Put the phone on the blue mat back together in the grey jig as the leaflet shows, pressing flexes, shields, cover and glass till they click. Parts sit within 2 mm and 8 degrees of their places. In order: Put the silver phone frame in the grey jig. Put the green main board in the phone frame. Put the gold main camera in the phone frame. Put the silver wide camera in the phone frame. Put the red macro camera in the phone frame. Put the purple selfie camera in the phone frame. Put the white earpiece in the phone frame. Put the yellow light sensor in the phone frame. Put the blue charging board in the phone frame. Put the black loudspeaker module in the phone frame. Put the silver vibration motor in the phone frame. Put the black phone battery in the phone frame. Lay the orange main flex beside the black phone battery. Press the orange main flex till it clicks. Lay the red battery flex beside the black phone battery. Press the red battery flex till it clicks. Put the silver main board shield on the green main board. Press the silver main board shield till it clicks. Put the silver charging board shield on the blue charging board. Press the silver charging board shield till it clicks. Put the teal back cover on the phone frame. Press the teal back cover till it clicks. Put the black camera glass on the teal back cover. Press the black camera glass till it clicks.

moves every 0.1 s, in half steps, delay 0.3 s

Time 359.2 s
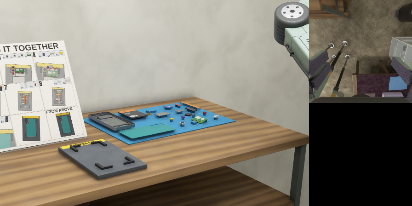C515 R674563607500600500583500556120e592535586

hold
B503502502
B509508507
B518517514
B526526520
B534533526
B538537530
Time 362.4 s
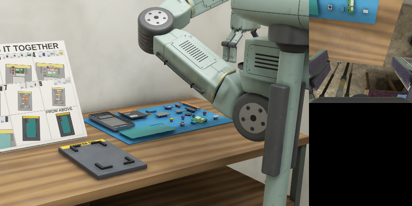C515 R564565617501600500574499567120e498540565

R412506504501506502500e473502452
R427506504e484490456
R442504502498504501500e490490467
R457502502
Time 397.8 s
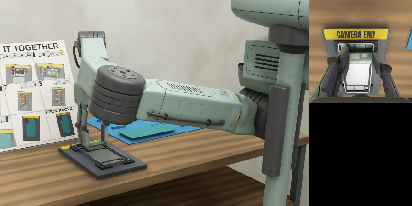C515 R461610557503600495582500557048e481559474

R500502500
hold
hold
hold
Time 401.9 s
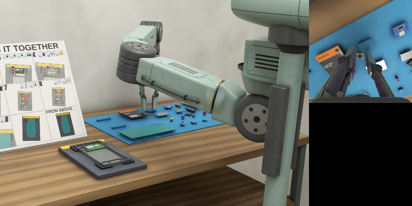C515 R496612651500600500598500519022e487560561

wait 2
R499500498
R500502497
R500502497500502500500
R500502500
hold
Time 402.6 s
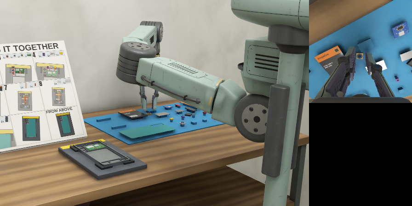C515 R496612650500600500598500519022e487560561

R500502500
hold
hold
hold
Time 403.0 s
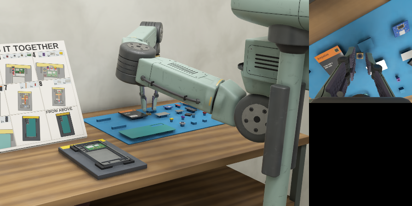C515 R496612650500600500598500518022e487560561

R500506500
R500512500
R500516500
R500514500
R500510500
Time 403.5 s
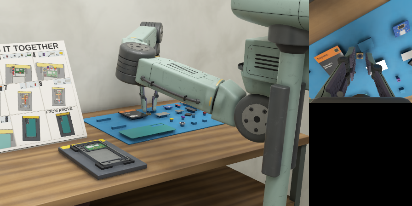C515 R496612650500600500598500518022e487560561

R500506500
R500504500
hold
hold
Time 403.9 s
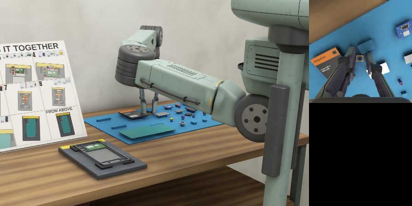C515 R496615650500600500598500518022e487562561

R500500500500500500492
hold
hold
hold
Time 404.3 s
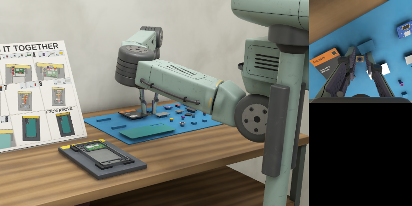C515 R496616650500600500598500518022e486562561

R500500500500500500496
hold
hold
R500490500
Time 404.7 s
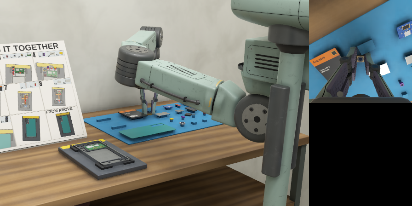C515 R496616650500600500598500518016e486562561

R500480500
R501470502
R497466497
R488462476500496500500
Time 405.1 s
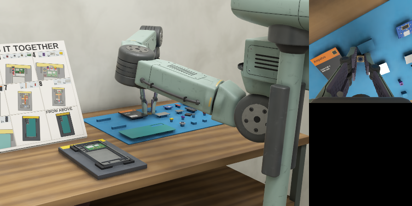C515 R496615650500600500598500518015e486562561

R476460450500492500500
R462468425500490500500
R455480407499488498500
R450490398499488498500
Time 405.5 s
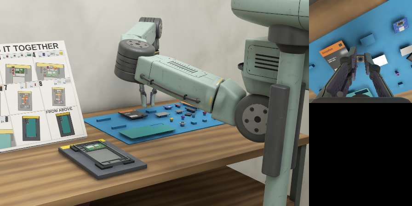C515 R495607647500600500598500520015e486558559

R451494400499488498500
R450498398497486500500
R450500401497486500500e482492402
R450500401499488498500
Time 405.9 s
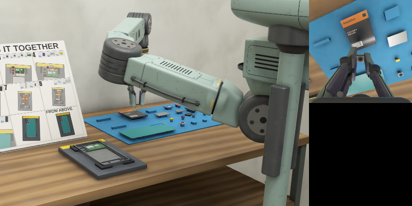C515 R485603627500600501596500528015e478555541

R451500400499488498500
R451502400499486498500
R451502400499486498500
R450500398498486501500
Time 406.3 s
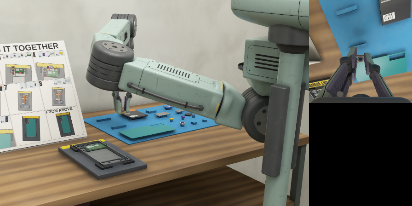C515 R475603606500600501593500537015e474554519

R450500398498488501500
R449502399499488498500
R453506404499488498500
R457510413498488501500
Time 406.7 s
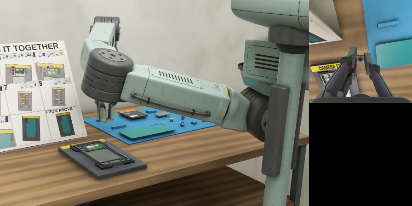C515 R465603585500600500589500546015e475555498

R464512423498488501500
R469516439500490500500
R474522451500494500500
R485524470500496500500
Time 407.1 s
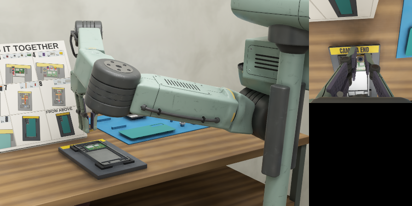C515 R455604565500600500584500554015e479558481

R495522488
R497514497
hold
R500500500
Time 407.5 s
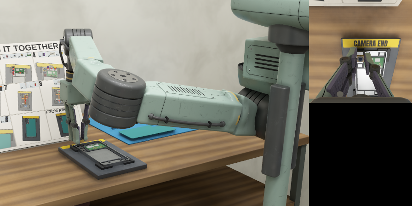C515 R451609556500600501582499557015e482561472

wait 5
R500502500
R500504500502500499500
hold
R500502500503500500500
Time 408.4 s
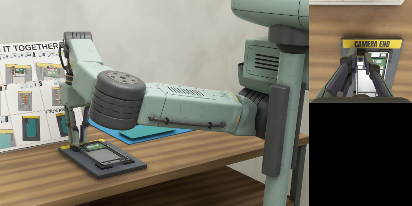C515 R451610556500600500582500557015e482562472

R500500500
hold
hold
hold
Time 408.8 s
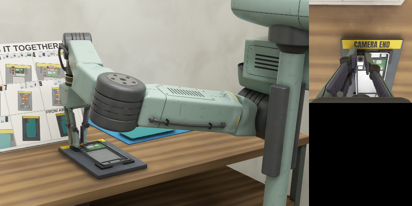C515 R451611556500600502582499557015e482562471

R500500500500500500510
R500500500500500500506
hold
hold
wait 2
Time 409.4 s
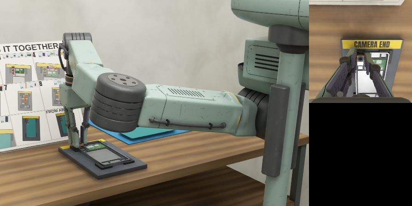C515 R451611556500600502582499557019e482562471

R501486502
R508472506
R528466524
R550472544500500500505
R570480561497498500500
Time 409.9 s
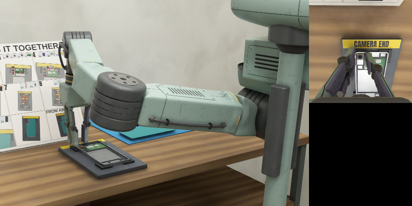C515 R451609556500600502582499557022e482562471

R579488569
R586494574e484476555
R586498574e486474561
R585500572e486482567
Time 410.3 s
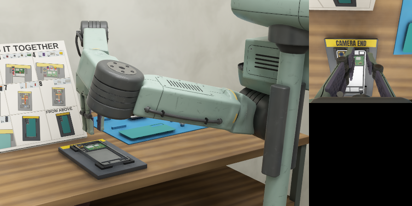C515 R462604566500600501581499558027e480558477

R585500575502498499500e487484574
R586500574
R586498574500498500500
R585500572
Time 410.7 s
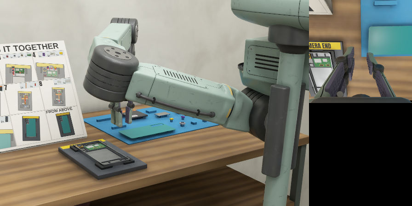C515 R480603582500600501581500558027e477553490

R585500575
R583502574
R585504572
R577508566500498500500
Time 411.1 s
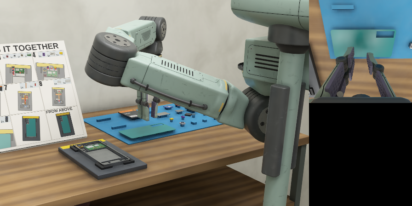C515 R498603597499600500581500559027e475549508

R566510557
R553514547
R541518536
R527520522
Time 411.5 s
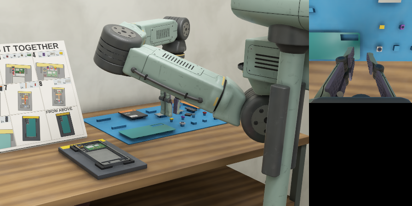C515 R515604612499600500580501560027e478546528

R512520511
R503512503
hold
hold
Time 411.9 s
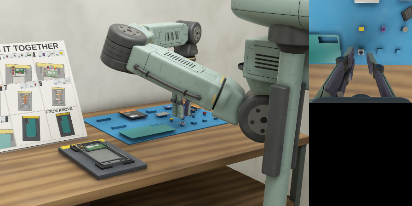C515 R523608619499600500580501560027e480547539

R500500500
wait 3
R499512498
R500522497
R500524497
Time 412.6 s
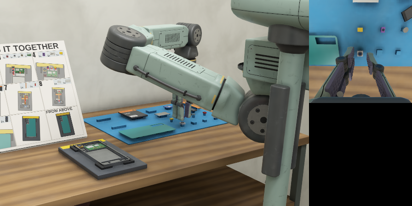C515 R523609619500600500580500560027e480548540

R500520500
hold
R500504500
R500500500
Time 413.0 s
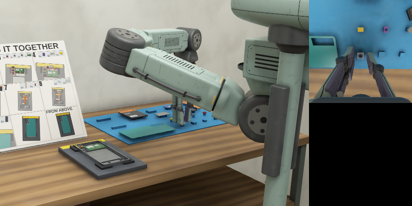C515 R523613619500600500580500560027e480549540

R500500500499500498485
hold
hold
hold
R500500500501500502496
